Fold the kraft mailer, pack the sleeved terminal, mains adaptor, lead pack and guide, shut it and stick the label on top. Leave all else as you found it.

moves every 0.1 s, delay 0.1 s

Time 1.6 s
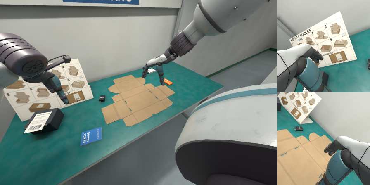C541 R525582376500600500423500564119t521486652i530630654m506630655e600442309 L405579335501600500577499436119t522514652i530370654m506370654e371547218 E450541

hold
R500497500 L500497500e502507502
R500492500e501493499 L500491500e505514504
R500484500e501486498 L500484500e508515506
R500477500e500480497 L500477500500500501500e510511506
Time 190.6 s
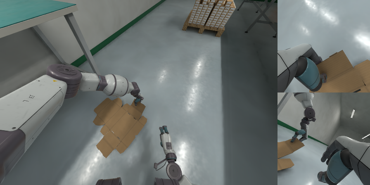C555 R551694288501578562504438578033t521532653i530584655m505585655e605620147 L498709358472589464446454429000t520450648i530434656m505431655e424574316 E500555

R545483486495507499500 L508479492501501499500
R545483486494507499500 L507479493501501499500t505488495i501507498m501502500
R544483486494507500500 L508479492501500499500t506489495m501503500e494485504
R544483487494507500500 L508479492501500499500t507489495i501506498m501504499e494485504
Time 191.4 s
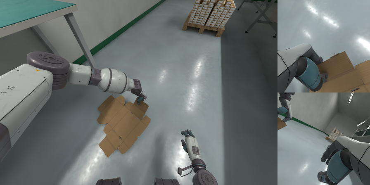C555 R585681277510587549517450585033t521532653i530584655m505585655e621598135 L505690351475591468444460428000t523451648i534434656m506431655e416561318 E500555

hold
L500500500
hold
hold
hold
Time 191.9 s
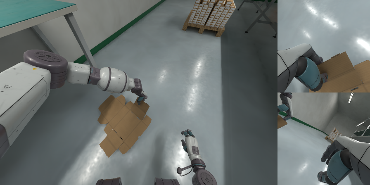C555 R584681277510587549517450585033t521532653i530584655m505585655e620599135 L506689351475591468444459428000t524451648i534434656m506432654e416560318 E500555

R500499500
L501499501
R500499500
hold
hold
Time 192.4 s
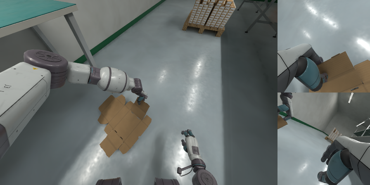C555 R584681277510587549517450585033t521532653i530584655m505585655e621598135 L506689351475591468444459428000t524451648i534434656m506432654e416560318 E500555

hold
R500499500 L500499500
R500497500e506496503 L500497500e495504496
R501494500e510492505 L500493500e492508492
R501491500e510489505 L499490500e491508489
R500487499e509487504 L499487500e492504489
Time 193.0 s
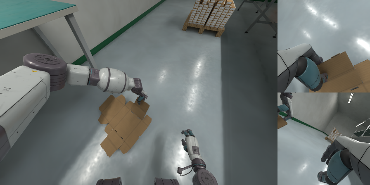C555 R585680278510587549517450585033t521532653i530584655m505585655e623598136 L506688351475591468444459428000t524451648i534434656m506432654e415563317 E500555

R499484500e508484504 L500483500e494499489
R500480500e508482504 L500480500501500500500e495495488
R501476501e509479504 L500476501e496491488
R500474500e510478504 L500473501e496489488
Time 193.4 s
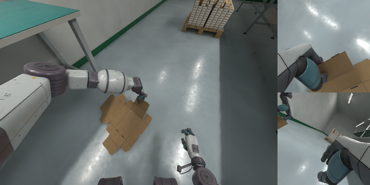C555 R585679280510587549517450585033t521532653i530584655m505585655e627598141 L506688354475592468444460428000t524451648i535434656m506432654e411570314 E500555

R500473500e509477503 L500471501e497488488
R500475500e507478503 L500474500e499487489
R500476501501500500500e506479503 L500476500e501485490
R500478501e504480502 L501478500e502484490
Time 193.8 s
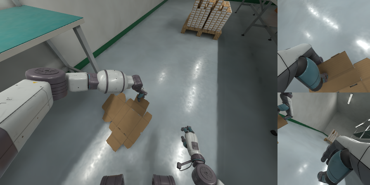C555 R585679283510586549517450585033t521532653i530584655m505585655e630600145 L506687357475592468444460428000t524451648i535434656m506432654e410575313 E500555

R500478501e503480501 L501478501e503483490
R500478500e503480501 L500478500e503483490
R500478500e504479502 L500477500e502483490
R500478500e504479502 L500477500e502483491
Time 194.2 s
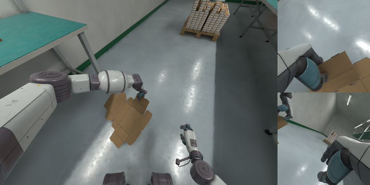C555 R584680287510586550517449584033t521532653i530584655m505585655e632602149 L506688361475592468444460428000t524451648i535434656m506432654e411579312 E500555

R500478500e503480502 L500478500501500501500e503483491
R500480500e502480501 L499480500e503483491
R500479500e503479502 L500478501e503482491
R500479500e503479502 L500478501500500500500e504482492
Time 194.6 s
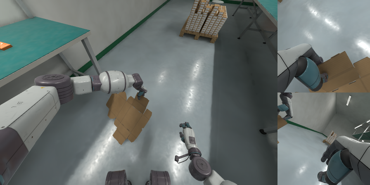C555 R585682291510586550517449584033t521532653i530584655m505585655e633604153 L506690365475592469444460427000t524451648i535434656m506432654e412583312 E500555

R500479500e502480501 L500479500e504482492
R500478500e503479501 L500479500e503482492
R500478500e503479502 L500479500e503483492
R501480500e503480502 L500479500e504483493
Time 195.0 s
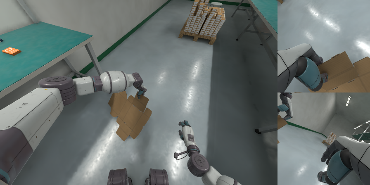C555 R584683294510586550517449584033t521532653i530584655m505585655e634606157 L506691368475592469444460427000t524451648i535434656m506432654e414586312 E500555

R500481500e502480501 L500480500e503483493
R500478500e503479502 L500478500e503483493
R500478500e503479502 L500478500e503482493
R500478500e504479502 L500478500e503482494
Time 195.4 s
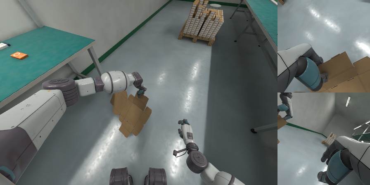C555 R585685297510586550517449584033t521532653i530584655m505585655e635608161 L506692371475592469444460427000t524451648i535434656m506432654e415589312 E500555

R500479500e503480502 L500479500e503483494
R500480500e503480502 L500480500e503484494
R500479500e503480502 L500479500e503484494
R500478500e504479502 L500478500e502484494
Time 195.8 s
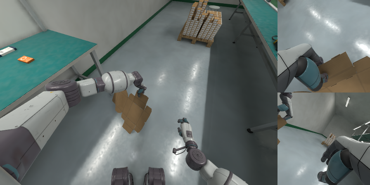C555 R584685300510586550518449584033t521532653i530584655m505585655e637609164 L506693374475592469444460427000t524451648i535434656m506432654e416591312 E500555

R500479500e503480502 L500479500e503484495
R500480500e503480502 L500479500e503484495
R500479500e503480502 L500480500e503484495
R500479500e503479502 L500478501e503483496
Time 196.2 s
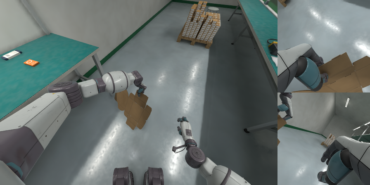C555 R585685303510586550517449584033t521532653i530584655m505585655e638608168 L506693376475592469444460427000t524451648i535434656m506432654e417593311 E500555

R500479500e504479502 L500479500e503484495
R500478500e504479503 L500478500e502484495
R500478499e504479503 L500478500e502485495
R501479499e504479503 L500479499e503485495
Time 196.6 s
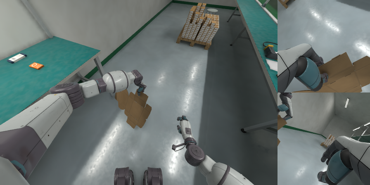C555 R584685305510586550518449584033t521532653i530584655m505585655e640608171 L506693378475592469444460427000t524451648i535434656m506432654e418596311 E500555

R501480500e503479503 L500479500e504485495
R500479500499500500500e504479503 L500478500e504485494
R500479500e504478504 L500479500e504486493
R500480499e503479503 L500481499e505486493
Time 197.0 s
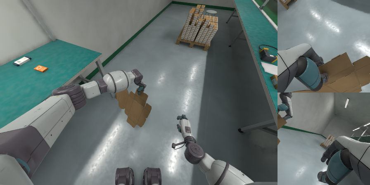C555 R585686307510586549518450585033t521532653i530584655m505585655e641609173 L506694380475592469444460427000t524451648i535434656m506432654e418599311 E500555

R500484499e501480503 L500484499e507486493
R500488499e501484503 L500488499e507490493
R500491500e502488503 L500492499499500501500e506497493
R500495499e503493503 L500496499e504503494
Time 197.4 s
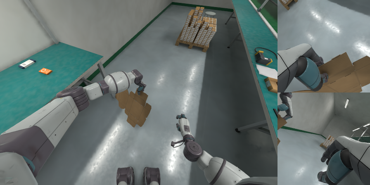C555 R585689309510586549517450585033t521532653i530584655m505585655e642610177 L506697383475592469444460427000t524451648i535434656m506432654e421603311 E500555

R500498499e503496503 L501498499e502504495
Re502498502
L500499500
hold
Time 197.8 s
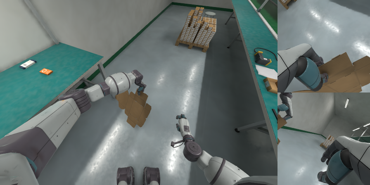C555 R585689309510586549518450585033t521532653i530584655m505585655e643609178 L506697382475591468444459428000t524451648i535434656m506432654e422605309 E500555

hold
R500498501 L500497501
R500492502e504493505 L500490502e504506491
R501483503e507483510 L500480504501500500500e511508482
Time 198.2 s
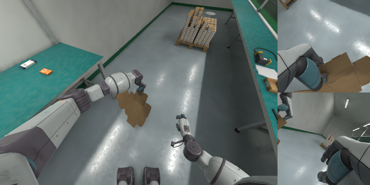C555 R585689309510587549518450585033t521532653i530584655m505585655e643609179 L506697383475591468444459428000t524451648i535434656m506432654e422605309 E500555

R501475504501500500500e509475511 L500472504e515504478
R501473502e509473510 L500471503e517498479
R500476499e507474508 L500477499e519497480
R500483497499500499500e504477505 L500485497e520495480
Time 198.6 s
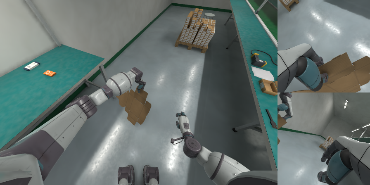C555 R585688314510586550518449584033t521532653i530584655m505585655e647610186 L506695388476592469444460427000t524451648i535434656m506432654e427616305 E500555

R500494496e501484504 L500497495499500501500e521499481
R500501496499500500500 L500505495e515504487
hold
hold
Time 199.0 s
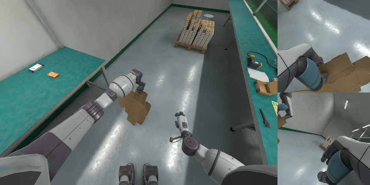C555 R585692315510587549517450585033t521532653i530584655m505585655e647609191 L506701389475591467444459428000t524451648i535434656m506432654e435622301 E500555

R500497502500500500500
hold
R507492503499498500500 L500485498503501498500
R516482507498495500500 L501467494507502495500
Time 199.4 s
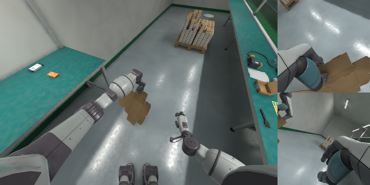C555 R585691315510587549517450585033t521532653i530584655m505585655e649608191 L506698388476592469443461428000t524451648i535434656m506432654e433623299 E500555

R522474511497494500500 L500454492509503493500
R523473510497494500500 L501453491509504492500
R524473511497493500500 L501453491509504492500
R524473511497493500500 L501454491508503492500
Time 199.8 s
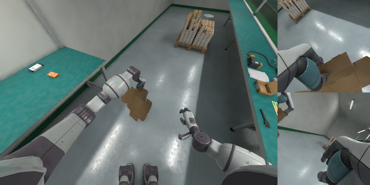C555 R594682319506588546510453588033t521532653i530584655m505585655e659595197 L507682386484597482437476426000t524451648i535434656m506432654e423625295 E500555

R524473512497493500500 L500454491508503492500
R523474511497494500500 L501454492509504492500
R524473511497494500500 L501454491508504492500
R524473510497494500500 L500455491507505492500e479495494
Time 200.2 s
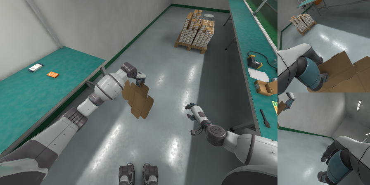C555 R603671324501590543501457590033t521532653i530584655m505585655e670573207 L508663383495600496431494428000t525451648i535434656m506432654e413625290 E500555

R524474511497493500500 L499455492507506492500e479493496
R522475511497493499500 L498456493506507493500
R522474512497494499500 L498456493506508493500
R523473512497494500500 L498455493506508492500
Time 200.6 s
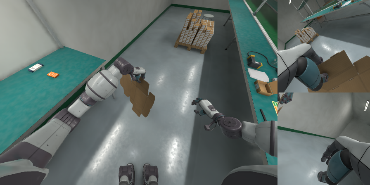C555 R612660328497592539491461592033t521532653i530584655m505585655e675545222 L508644380506600505425508434000t525451648i535434656m506433654e404623288 E500555

R524473511497494500500 L497456492505508492500
R524473511497494500500 L497455492505508492500
R519471510497495500500 L498454492506508492500
R511469509498496499500 L498455492506508492500
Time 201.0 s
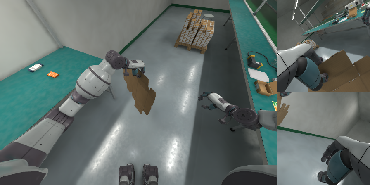C555 R622649332493594534483465592033t521532653i530584655m505585655e673518236 L507625377519597513420523445000t525451648i535434656m506433654e398620287 E500555

R504466509498498499500 L498455493505508492500
R500465510498499499500 L497456494504509492500
R498465510498499499500 L496455494503509493500
R499466509498499499500 L496455495503508493500
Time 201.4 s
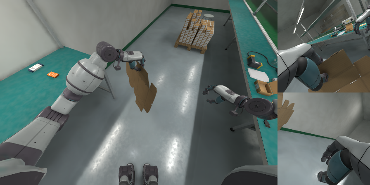C555 R623635336493595531479468593033t521532653i530584655m505585655e668501239 L507606375532593516417536457000t525451648i535434656m506433654e393616288 E500555

R499465509498499500500 L496455495502508493500
R499465509498498500500 L496455495502508494500
R499465509498498500500 L496455495502509494500
R499465509498499499500e488474491 L496455495502509493500
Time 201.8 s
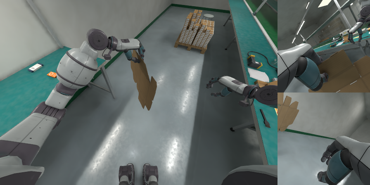C555 R622620340493596528477471593033t521532653i530584655m505585655e663486239 L506587372542589516417545468000t525451648i535433656m506433654e391611292 E500555

R499465509498499499500e489475490 L497456495502508493500
R498465510498499500500 L496455496502508494500
R499465510498499500500 L496455496502508494500
R499466509497499500500 L496456495502508494500
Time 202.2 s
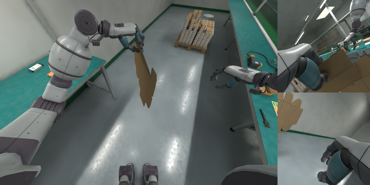C555 R622606344494597525475474593033t521532653i530584655m505585655e658476235 L504568371552584512418554480000t525451648i535433656m506433654e392605297 E500555

R499465509498498500500 L496456495502507494500
R499465509498498500500 L495454496501507494500
R499466509498499499500 L495455496500507494500
R499465509498499499500 L494455496500506495500
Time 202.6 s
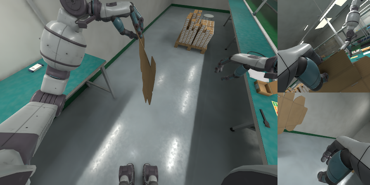C555 R622592347494597521473478594033t521532653i530584655m505585655e655470230 L503549369560579508422561489000t525451648i535433656m506433654e394600304 E500555

R498465510498499500500 L493456496501506495500
R499465509498498500500 L494456496501506494500
R499466509498498500500 L495456496500506494500
R499466509498499500500e496495492 L495455496500506495500
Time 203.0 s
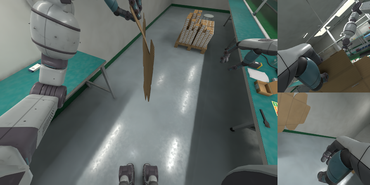C555 R621577351495598518471481594033t521532653i530584655m505585655e653467224 L500530367567574503426567496000t525451648i535433656m506433654e398592310 E500555

R499474507e495494496 L496466497501505496500
R498488503e498497498 L497485499
Re500501499
R501500500
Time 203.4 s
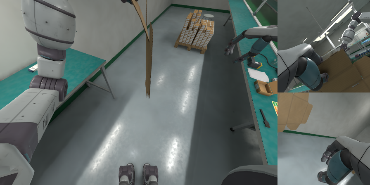C555 R621568353495598517471483594033t521532653i530584655m505585655e652465222 L499518365570571500429570501000t525451648i535433656m506434654e401586315 E500555

R501500500
R501499500500499500500
L500499500500500499500
L504500500
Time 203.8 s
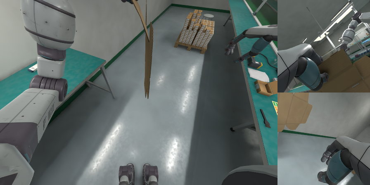C555 R621568353494598517470483594033t521532653i530584655m505585655e652465221 L499518365570571500429570501000t525451648i535433656m506434654e401586315 E500555

L519499501
L534498502500499500500
L542496503
L543496503501498500500
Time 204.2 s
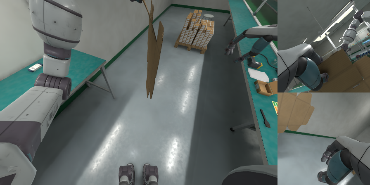C555 R621568353495598516470483594033t521532653i530584655m505585655e653466221 L509517366571571500429571500000t525451648i535433656m506434653e405586318 E500555

L542497503
L540496502500498499500
L540497503
L541497503
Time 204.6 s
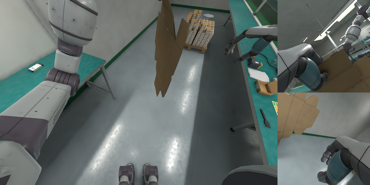C555 R621568353495598516470483594033t521532653i530584655m505585655e652466221 L526516367570571501429570498000t525451648i535433656m506434653e415583323 E500555

L542497503501498499500
L542497503
L541497502
L537496502e515487508
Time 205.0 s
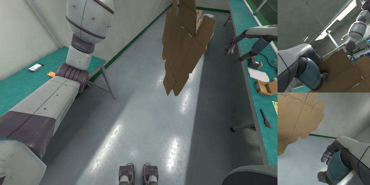C555 R621568353495598516470483594033t521532653i530584655m505585655e652465221 L544515368570571502429570498000t525451648i535433656m506434653e426581327 E500555

L522497501e504488505
L506499501
L498500500500499499500
L498500500
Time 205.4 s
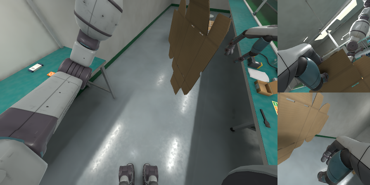C555 R621568353494598516470483594033t521532653i530584655m505585655e652466221 L552515369571571502429571497000t525451648i535433656m506434653e430577329 E500555

hold
hold
hold
B502501505
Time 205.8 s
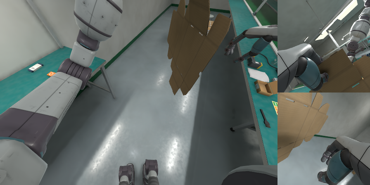C555 R621568353494598517470483594033t521532653i530584655m505585655e652466221 L552514369571571503429571497000t525451648i535433656m506434653e429577329 E500555

B505502513
B508503523
B511504532
B514506541
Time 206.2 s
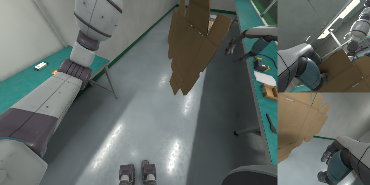C555 R621568353494598517470482594033t521532653i530584655m505585655e653466220 L552514369571571503429571497000t525451648i535433656m506434653e431577330 E500555

B517507548
B519508555
B521509562
B523510569
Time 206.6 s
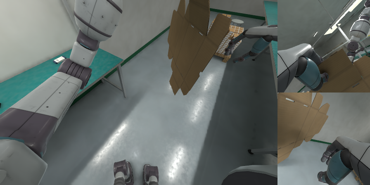C555 R621568353494598517470483594033t521532653i530584655m505585655e653466217 L552514369571571503429571497000t525451648i535433656m506434653e432577330 E500555

B525511574
B527512578
B528513581
B528513583
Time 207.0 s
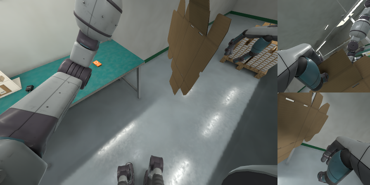C555 R621568353494598516470483594033t521532653i530584655m505585655e653466215 L552515369571571503429571497000t525451648i535433656m506434653e433577330 E500555

B529513584
B529513585
B528513584
B528513583
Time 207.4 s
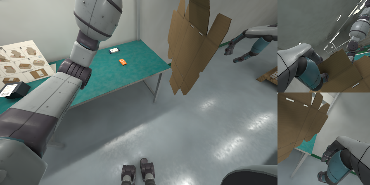C555 R621568353494599516470483594033t521532653i530584655m505585655e653466215 L552514369571571503429571497000t525451648i535433656m506434653e434577330 E500555

B527512580
B526512576
B524511571
B523510566
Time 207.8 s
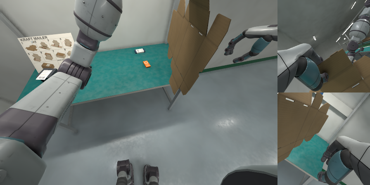C555 R621568353495599516470483594033t521532653i530584655m505585655e653465216 L552515369571571503430571497000t525451648i535433656m506434653e433577329 E500555

B520508560
B518507552
B515506544
B513505536
